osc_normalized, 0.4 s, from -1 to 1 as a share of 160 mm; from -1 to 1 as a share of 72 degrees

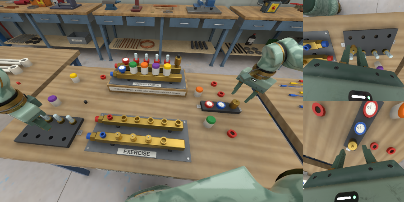R 393 -516 983, 0 1 -100, 94 35 0, 52. L 422 312 1008, 1 2 -100, 58 82 2, 21. Base. Head -14 50. Camera 136 -18 1382, 62 -15 -77, -24 -97 0

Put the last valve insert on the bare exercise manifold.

[0.000, 0.000, 0.000, 0.000, 0.000, 0.000, 0.05, -0.175, -0.545, 0.063, 0.000, 0.000, 0.000, 0.99, 0.000, 0.000, 0.000, 0.000, 0.000]
